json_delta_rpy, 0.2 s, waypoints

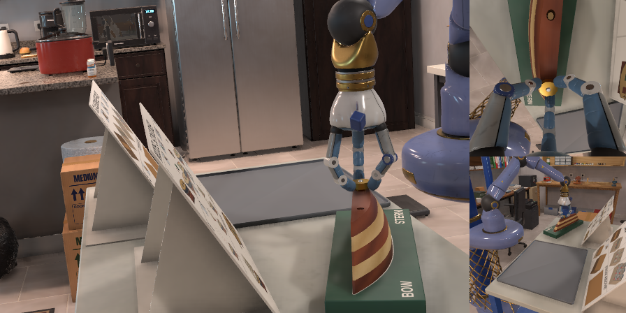R 428 343 128, -1 -1 -100, 67 -74 0, 24, tips 0 -19 145, 20 8 144, -14 13 146. Base. Camera 780 1427 441, -14 -97 -22, -98 16 -9

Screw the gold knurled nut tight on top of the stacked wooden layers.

{"arm": {"position": {"x": 1.0, "y": 0.5, "z": 1.4}, "rotation": {"roll": 0.0, "pitch": 0.1, "yaw": -7.2}, "grip": 0.06, "thumb": {"thumb_x": 0.0, "thumb_y": 13.2, "thumb_z": -6.3}, "index": {"index_x": -19.3, "index_y": -1.9, "index_z": -8.9}, "middle": {"middle_x": 14.6, "middle_y": -19.4, "middle_z": -11.9}}, "base": {"forward": 0.2, "left": -0.1, "turn_left": 0.0}}
